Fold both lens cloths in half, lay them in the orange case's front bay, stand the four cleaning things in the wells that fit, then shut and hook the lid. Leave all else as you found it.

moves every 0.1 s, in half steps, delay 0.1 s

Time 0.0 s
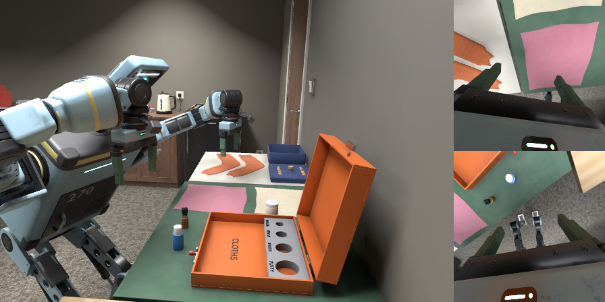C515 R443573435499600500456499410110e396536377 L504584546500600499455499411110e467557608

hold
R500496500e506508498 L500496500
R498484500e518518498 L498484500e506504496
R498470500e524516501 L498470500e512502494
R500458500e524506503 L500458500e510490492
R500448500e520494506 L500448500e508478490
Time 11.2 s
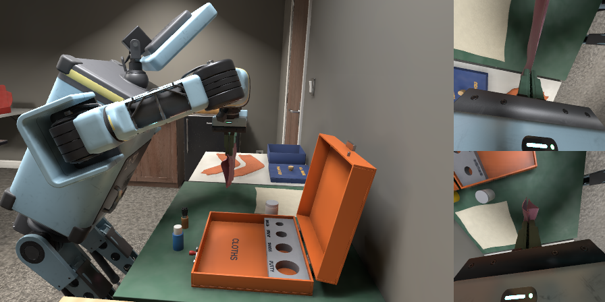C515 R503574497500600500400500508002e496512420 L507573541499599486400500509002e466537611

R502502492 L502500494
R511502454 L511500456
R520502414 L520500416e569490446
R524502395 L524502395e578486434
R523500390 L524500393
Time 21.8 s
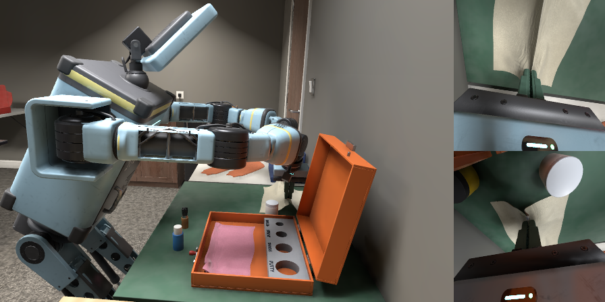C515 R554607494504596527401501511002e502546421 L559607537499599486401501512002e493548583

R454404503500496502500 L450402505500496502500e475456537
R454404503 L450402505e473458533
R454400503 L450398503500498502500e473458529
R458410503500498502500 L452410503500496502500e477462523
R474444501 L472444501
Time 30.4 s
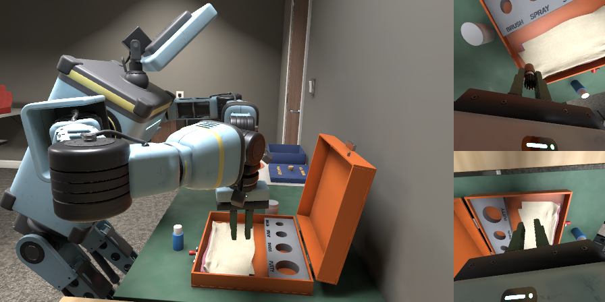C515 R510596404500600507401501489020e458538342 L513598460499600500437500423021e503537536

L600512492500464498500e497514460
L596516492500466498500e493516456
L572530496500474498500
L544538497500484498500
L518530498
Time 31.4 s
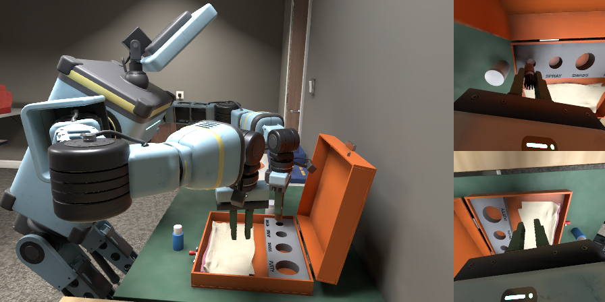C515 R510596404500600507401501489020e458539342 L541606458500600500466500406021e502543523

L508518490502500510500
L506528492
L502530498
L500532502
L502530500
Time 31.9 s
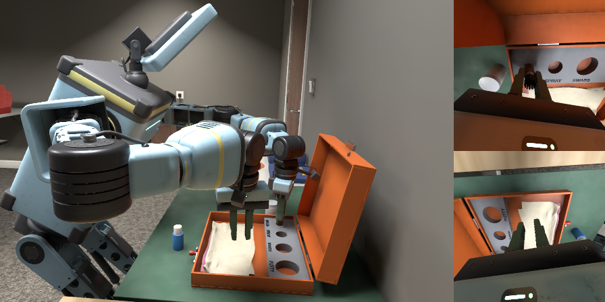C515 R510596404500600507401501489020e458539342 L542611456496600501466499406021e500547518

L500518498
R500500498
hold
L500504500
L500504500500500502513
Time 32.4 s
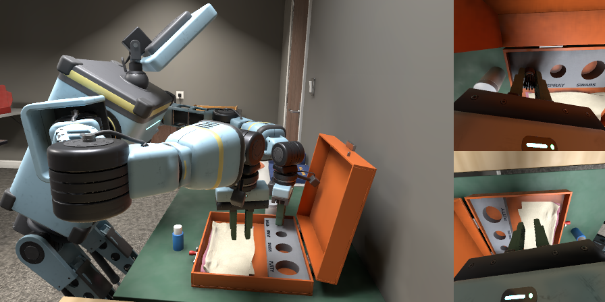C515 R510596404500600507401501489020e458539342 L542615456496600501466500406021e500549518

hold
L500504500500500500500
hold
hold
hold
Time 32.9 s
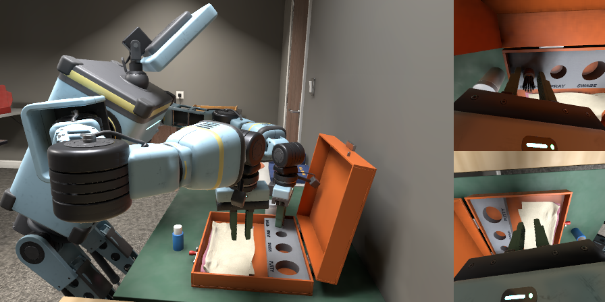C515 R510596404500600507401501489020e458539342 L542615456496600501466499406034e500550517

hold
hold
L498456500
L490414500498500500500e510448520
L468418503494508498500e513446552
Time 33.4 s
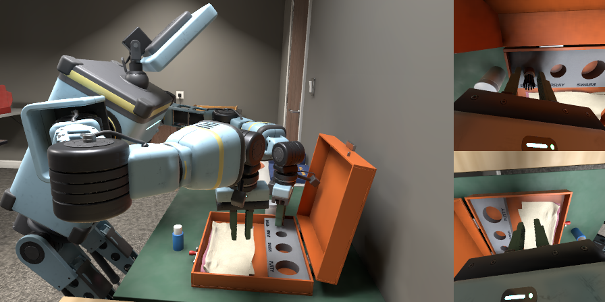C515 R510596404500600507401501489020e458539342 L542612456495600501466499406034e500548518

L446444509488518496500e516462576
L430464510484522496500
L418478512482524496500
R509502526500498500500 L408488510480526496500
R524502567498494500524 L402494512480528496500e500504574
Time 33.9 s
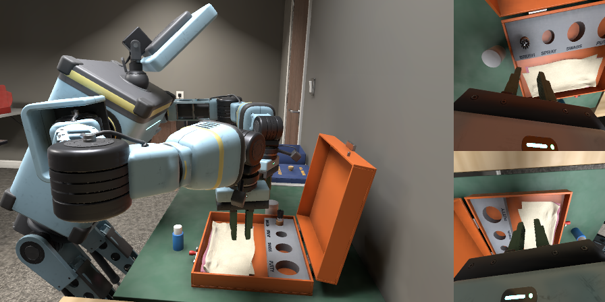C515 R510596404500600507401501489020e458539342 L530597458499600492454492411034e503539537

R536504593498492500500 L404500514480530496500e496506568
R538504599498492500540 L408500514480530496500e495510560
R536504599498492500532 L404500510480528498500e495514552
R536504599496492500500 L398502512480526498500e493516546
R536502597498494498500 L422500510486520498500
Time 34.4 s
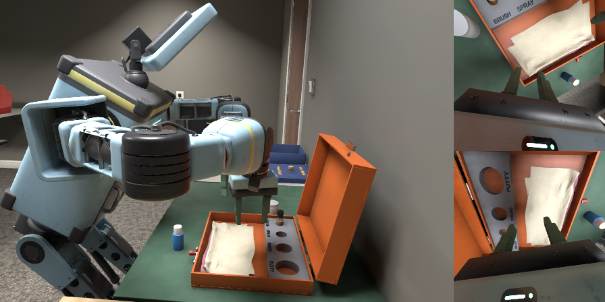C515 R518597426499600505402500483064e478538358 L501596462499596472430479431034e503541555

R538502599498494498500 L464498505494510498500
R536506597498492500500
R538504597498492500500
R536504597498492498500
R536504599498492498500e536498603
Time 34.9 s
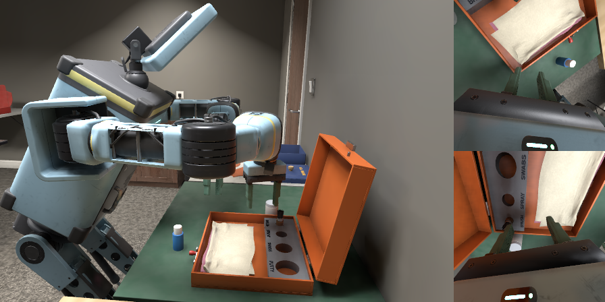C515 R528598453499600502403500476068e495538382 L491596463498594466424476440034e502542558

R536504599498492498500
R536504597498492498500
R526504571498494500500
R513502530
R504500502
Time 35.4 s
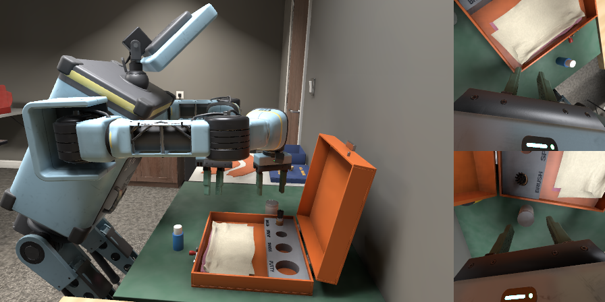C515 R537599478499600500405499469068e502539410 L491596464498594466424476440034e502542558

hold
hold
hold
R504528500
R508556498
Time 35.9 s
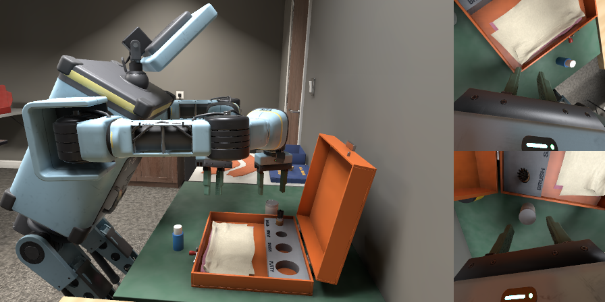C515 R538599478500600500405500469068e502539410 L491596464498594466424476440034e502542558

R506564498
R504552498
R500540500
R500532500
R500518500
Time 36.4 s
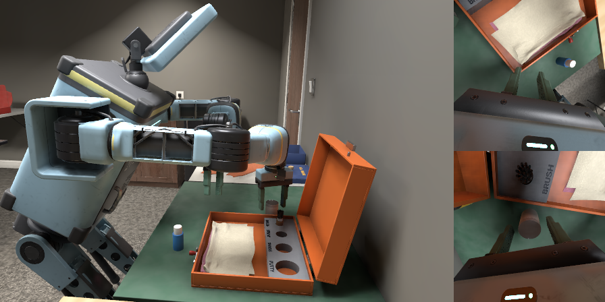C515 R539613478500600500405500469068e502546411 L491596463498594466424476439034e502542558

R500506500500500500485
hold
R500500500500502498473
hold
R500500500500500500500
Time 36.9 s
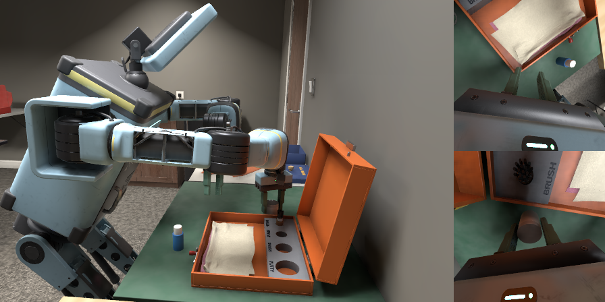C515 R539616478500600500405500470041e502548411 L491596463498594466424476439034e502542558

hold
R500500500500498500496
hold
hold
R492462490500498500500 L501500532
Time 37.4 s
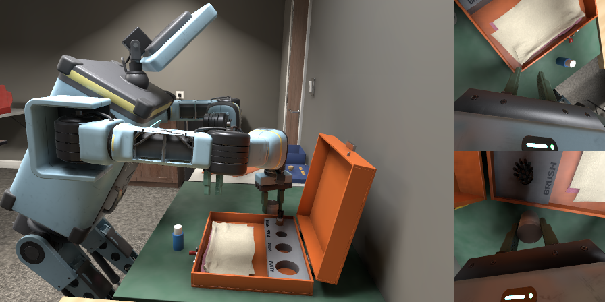C515 R539616478500600500405500469041e502548411 L491596463498594466424476439034e502542558

R483428476500492500500 L501500564
R467428453500482500500 L500500578
R454450431498474502500 L500500578
R454462417500472502500e478470407 L500500576e466496579
R460468413500470502500 L500500570e464494573
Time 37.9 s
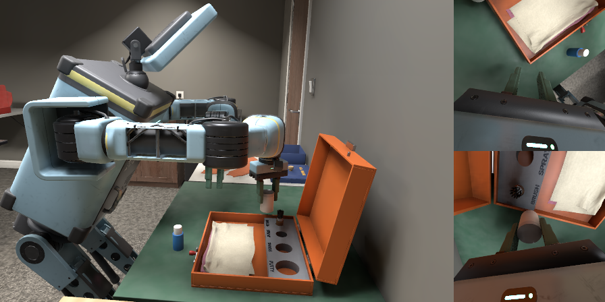C515 R532602469501600500409501458041e500540398 L491596479498594466424476440034e497543574

R476478407498468500500 L499500544
R496486402498466500500
R520498400500466502500
R538506405500468502500
R546514411498470500500
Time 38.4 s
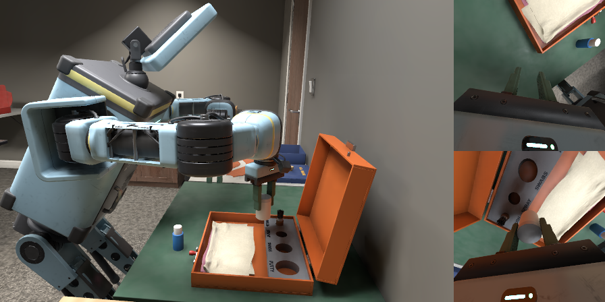C515 R528597446501600500424501435041e491537375 L491596489498594466424476440034e492542584

R550518419498472500500
R539530439500480500500
R523540463500488500500
R510528482
R504510494
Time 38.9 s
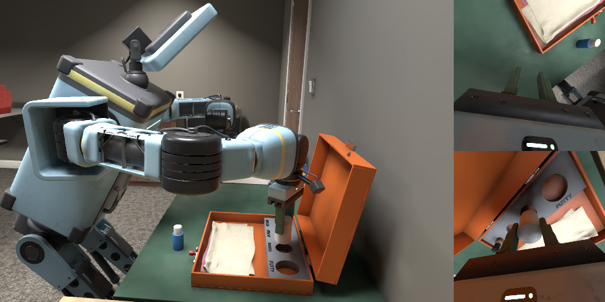C515 R539604425500600500442500418041e487541368 L491596488498594466424476439034e492542584

R500500500500498498500
hold
R500500502500500500500
hold
R502506506
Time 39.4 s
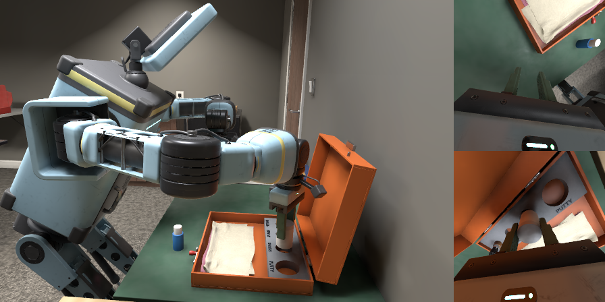C515 R540605424500600500443500418041e487542368 L491596488498594466424476439034e492542584

R502512510
R502522508
R500528502
R500532498
R500532500e502508502
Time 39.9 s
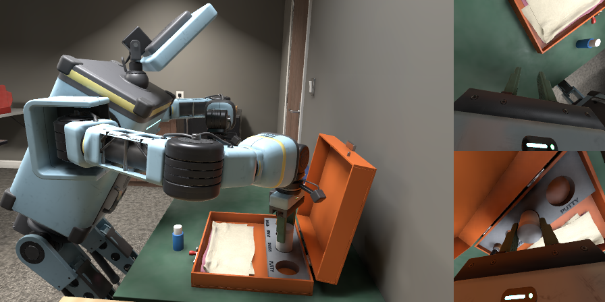C515 R540609426500600500443500418041e488544369 L491596488498594466424476439034e492542584

R500518500
R500504500
hold
hold
R500500500500500500513
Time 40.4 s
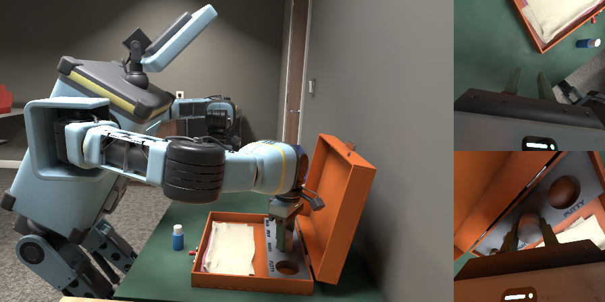C515 R540614425500600500443500418041e488545370 L491596488498594466424476440034e492542584

hold
hold
hold
hold
R498456504
R494416514
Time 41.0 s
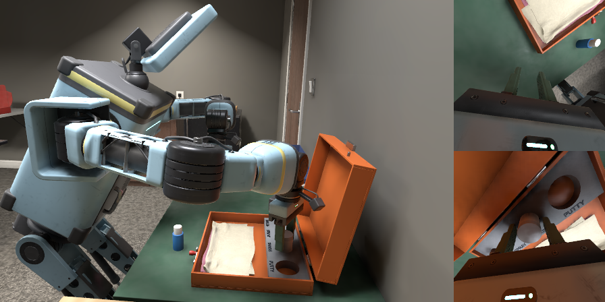C515 R540613425500600500443500418054e488545370 L491596488498594466424476439034e492542584

R479424544
R460460573
R454482591
R456492589e523490543
R471498555e515490530
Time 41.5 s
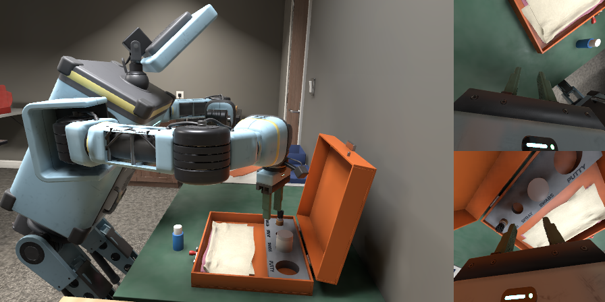C515 R532599442500600500443500418054e491539374 L491596488498594466424476439034e492542584

R490500518
hold
hold
B499500499
B498500492
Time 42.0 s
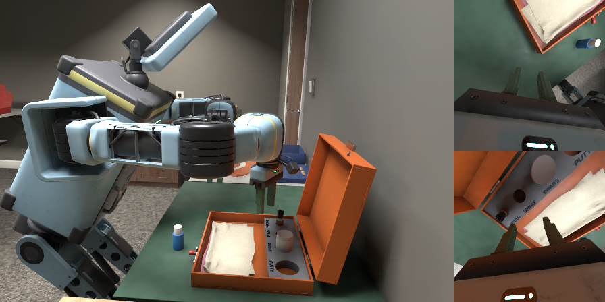C515 R529599446500600500443500418054e493537378 L491596488498594466424476440034e492542584

L500500500 B495500480
B492500465
B489500452
B486500441
B484500433
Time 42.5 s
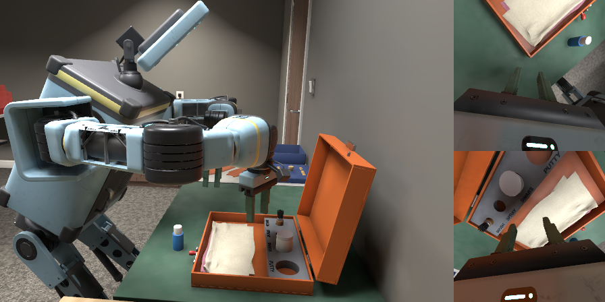C515 R520599432500600500434500425054e479537370 L488596478494594467417476449034e499542575

B483500429
B483500428
B484501430
B485501434
B487500443
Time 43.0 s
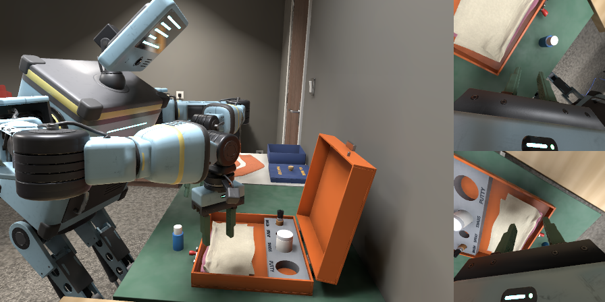C515 R495599403500600500416500445054e439537354 L475596456485594470407476473034e511542547

B489500453
B492500466
B495500480
hold
R502500500
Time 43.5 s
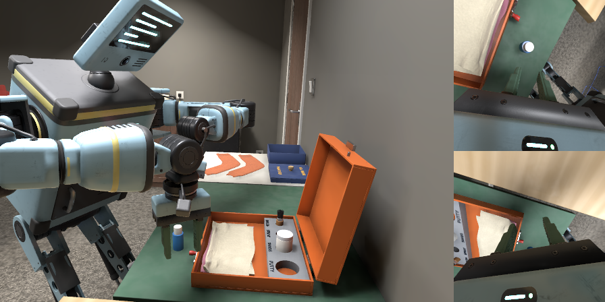C515 R479599391500600500410500457054e413537350 L466596447481594472404476486034e515542529

hold
hold
hold
R500466486496494498500 L500504482510496494500
R501434474494486498500 L501510462522490487500
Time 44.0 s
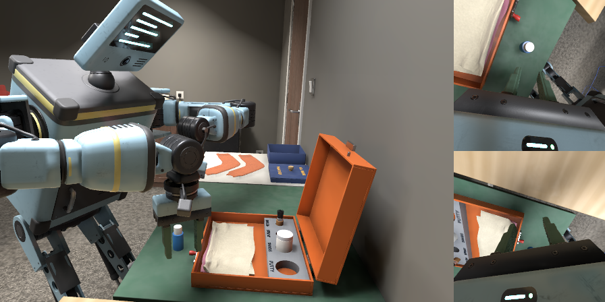C515 R479598391500600499410500456054e414537350 L467596447482594473404477485034e515542529

R499420466494482496500 L499512452526488485500
R497428468494484498500 L499512454526488485522
R498454482494490498500 L501512456526490485500
R500484496 L501510460524490485500
L501506474514494490500
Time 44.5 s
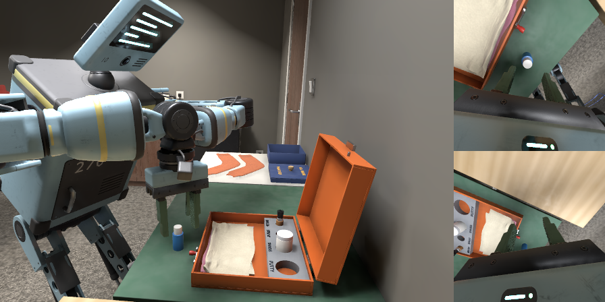C515 R479581384503600494416500446054e410529349 L467599434497600496404496472056e511537503

hold
L500500500500500500500
hold
L500502500
L506516506
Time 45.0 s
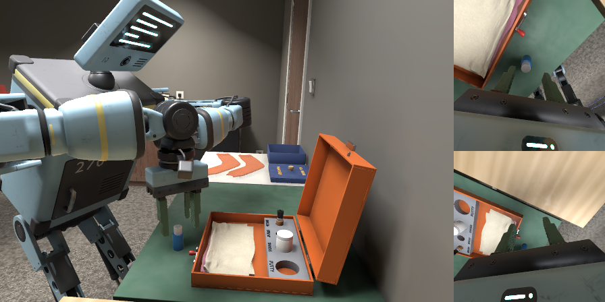C515 R479581385503600494416500446054e410529349 L467600432500600500405500470056e509536496

L510534510
L508552508e504522506
L504564504
L500556500
L500542500
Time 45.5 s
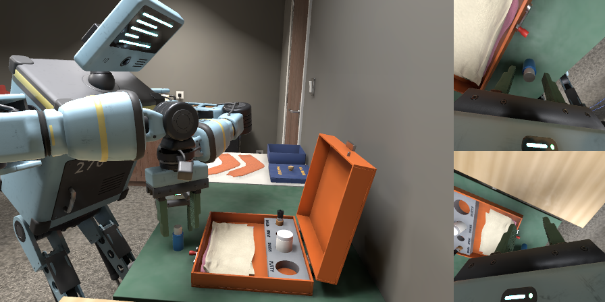C515 R479581384503600494416500446054e410529349 L468612434500600500405500470056e510542497

L500522500
L500508500500500500485
hold
L500500500500500500476
hold
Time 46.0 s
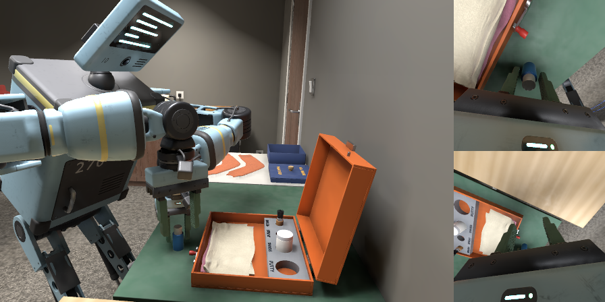C515 R479581384503600494416500446054e410529349 L468616434500600500405500470034e509545497

hold
hold
L512462502500496500496
L530428507500490500500
L558432513500478500500e513458540
L582454520500468500500e515468552
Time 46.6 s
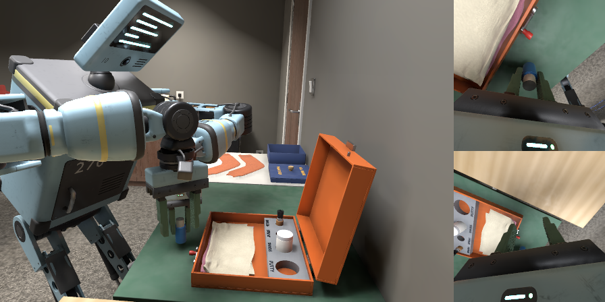C515 R479581384503600494416500446054e410529349 L471608434500600500406500466029e510541500

L598466522500464500500
L600470522500462500500
L602476520500462500500
L602484518500464500500
L602492514502464500500e503494526
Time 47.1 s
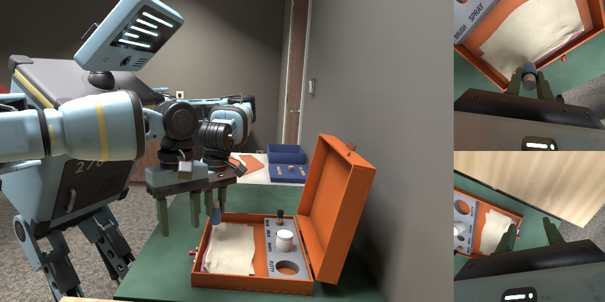C515 R479581385503600494416500446054e410529349 L496599439500600500422499438029e514536514

L600498510502464498500
L602504508500464498500
L604508506498464498500
L604512504500464498500
L598516502500466500500e499512478
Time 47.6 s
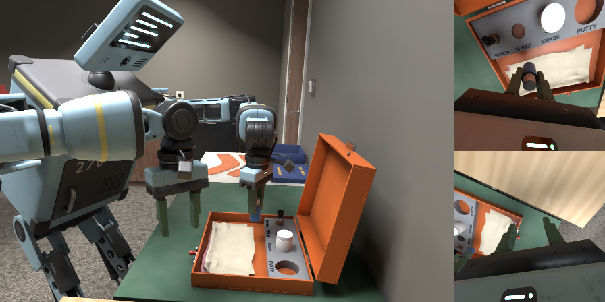C515 R479581384503600494416500446054e410529349 L525598442500600500448500415029e515537518

L572530502500474500500e496512482
L544540501500484498500
L518528500
hold
hold
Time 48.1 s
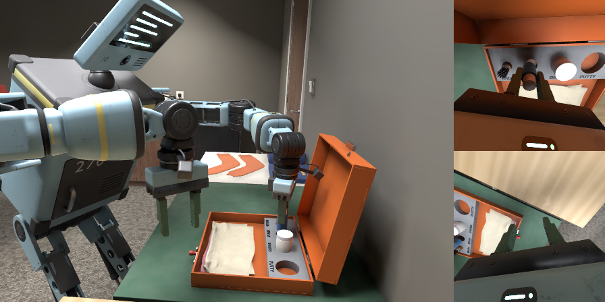C515 R479581384503600494416500446054e410529349 L541605443500600500466500406029e514541514

hold
L500506494
L498512490
L498522492
L500528498
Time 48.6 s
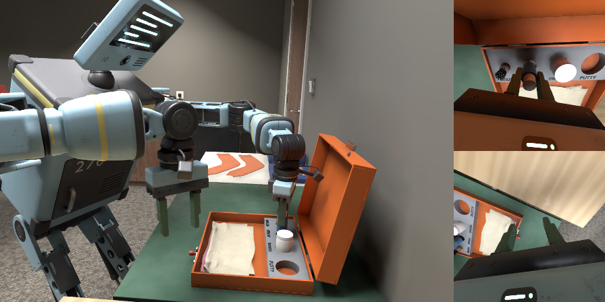C515 R479581385503600494416500446054e410529349 L541607442500600500466500406029e514542513

L500532502
L500530500
L500518498
hold
hold
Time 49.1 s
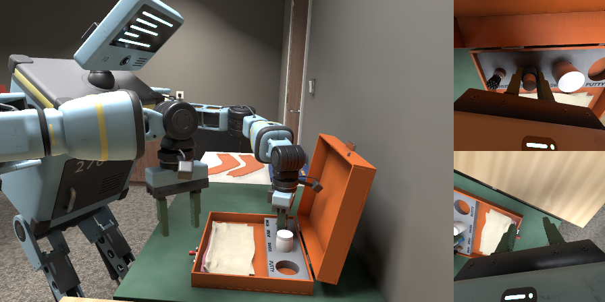C515 R479581384503600494416500446054e410529349 L541614441500600500466500406029e514546512

L500500500500500500513
hold
hold
hold
hold
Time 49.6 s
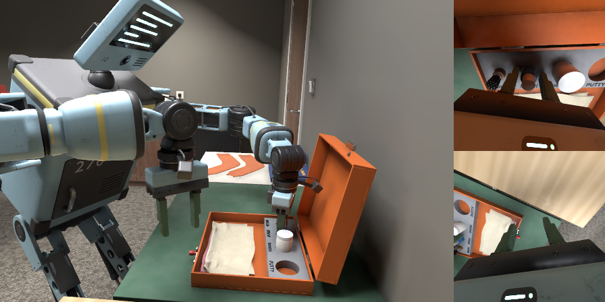C515 R479581384503600494416500446054e410529349 L541614441500600500466500406042e514546512

R507514528502486502500 L500454506
R517530554504470504500 L502414516498502500519e505450528
R518534568504464506500 L509426546494512496500e509456564
R518534568502464506531 L514466578490526492534e508480604
R518534566502464506500 L518490596486532490500
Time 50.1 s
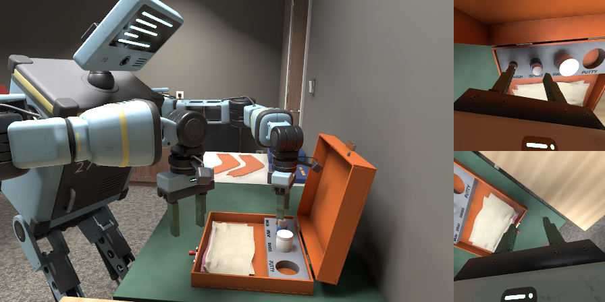C515 R481586394501600497427499432054e416532353 L542602446502600498462499407060e515539519

R518534566504464504500 L518498604486534490500
R518534566504464504500 L516500604486534490500
R518534566504464504500e543516541 L518500604486534488500
R517536564504464506500e541514543 L518500602486534488500
R517534564502464506500 L518500596488534490500
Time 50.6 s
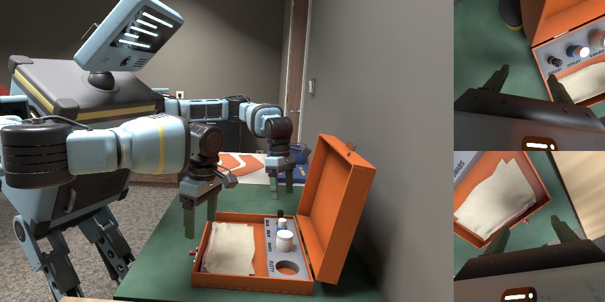C515 R487597414496600500457498410085e429537363 L547600476510598481432493427080e512540554

R518534566504464504500 L522500579488534490500
R517536562504464504500 L531500555486534490500e471504553
R515542554502468504500 L541502525486534490500e485502524
R511548542502476502500 L550502497486534488500
R507556524502488502500 L559502461486534488500
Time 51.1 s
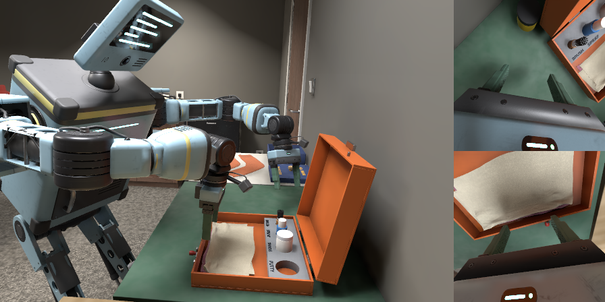C515 R491607430492600500488499401085e439543376 L556600491512593465412494453080e503542572

R502558506 L566504436488534488500
R500538500 L572502420488534488500
R500512498500500498500 L568504422488530490500e536516409
L541502449490518494500e521508440
R500498500 L512498482496506496500
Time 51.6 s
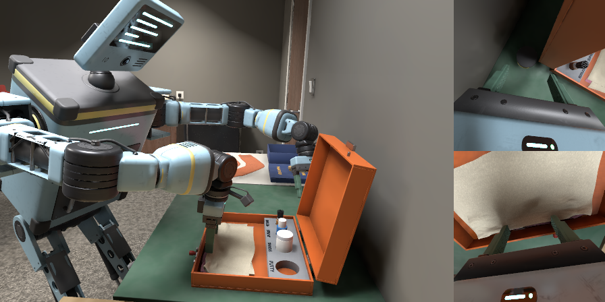C515 R492617432491600501492500400085e441549380 L573601474508587452402499481080e511546554

hold
hold
R486500502
R470500503
R464500501 L500500500
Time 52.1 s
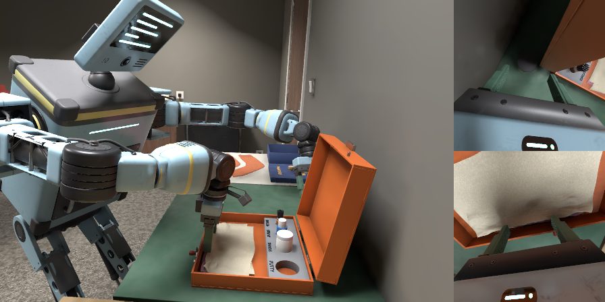C515 R490617432491600501492500400085e440549379 L574601473509587451402500482080e512547552

R462500503
R456502505
R456502505
R456502505
R458502503
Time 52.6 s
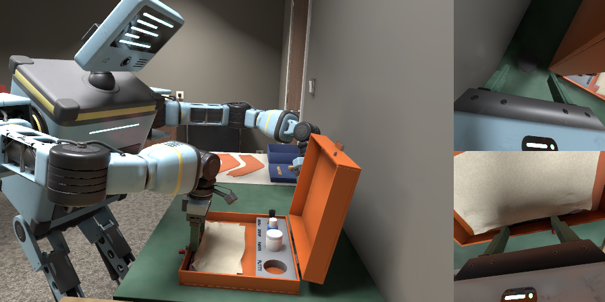C515 R482616433493600500491500400085e437549374 L574601473509587451402500482080e512547552

R470500501
hold
R490502502
R490502502
R490496502 L500502496
R490468502498498500500 L506522482
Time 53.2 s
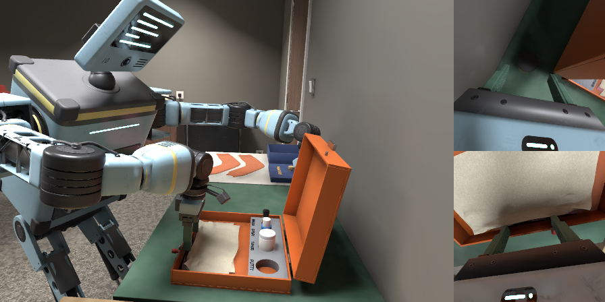C515 R478616433493600500491500400085e436549372 L574601473509587451402500482080e512547552

R488444502494498496500 L513544466
R482446504490496486500 L511550464
R482460504487496476500 L507546472
R478470505483496474500 L504538480
R478472505481496472500e502456506 L504528484
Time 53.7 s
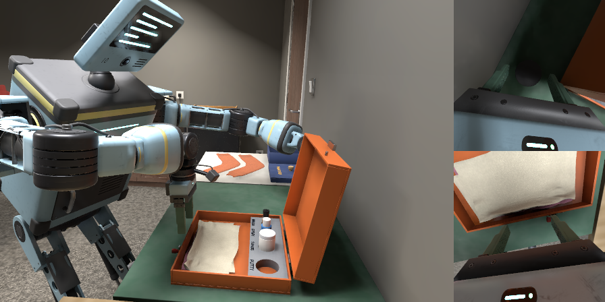C515 R474605434507599492493492401085e435541370 L576612466509587451402500482080e514552543

R478472505483498472500 L502516490
R476470505483498472500 L500506498500500500485
R474470505483496472500
R476472505485496474500 L500498500500502500473
R486482502490498484500
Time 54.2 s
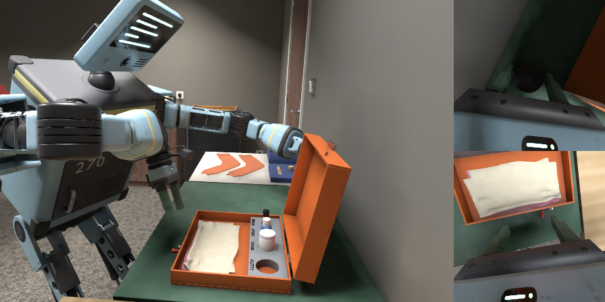C515 R467597435534591476492478403085e436530373 L577615464509587451402500482058e514554540

R496494500 L500500500500500500500
L500500500
L500500500500500500496
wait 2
L481478536
L462456571500498500500e482466598
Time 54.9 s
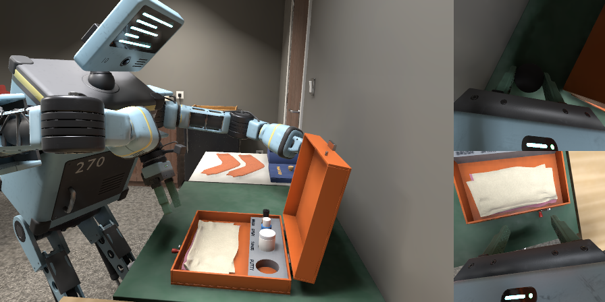C515 R466596435538589474491475403085e437528375 L577615464509587451402500483053e514554540

L444444577500492500500
L427448556500488500500
L413456528500482500500
L406458508500476500500
L402460492500472500500
